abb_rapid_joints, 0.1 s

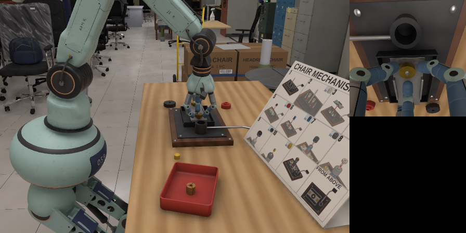R joints -2 10 113 13 49 -166, 394 59 914, -4 17 -98, -94 33 10, 33, tips 0 -24 147, 22 13 146, -21 12 147. Torso joints 194. Base. Camera 454 -907 1304, -14 91 -39, 99 15 0
MoveAbsJ [-2.3,10.2,113.4,12.5,48.5,-166.4], vmax, fine, tool0;
g_MoveTo 32.6;
Set_thumb [0.0,-23.9,146.6];
Set_index [21.6,12.6,146.5];
Set_middle [-20.8,12.1,146.8];
Set_torso [194.0];
Set_base [0.0,0.0,0.0];

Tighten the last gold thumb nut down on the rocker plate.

MoveAbsJ [-3.0,10.1,114.0,11.0,47.3,-163.7], vmax, fine, tool0;
g_MoveTo 24.6;
Set_thumb [0.0,-19.0,146.6];
Set_index [17.6,10.6,146.4];
Set_middle [-15.9,9.6,146.8];
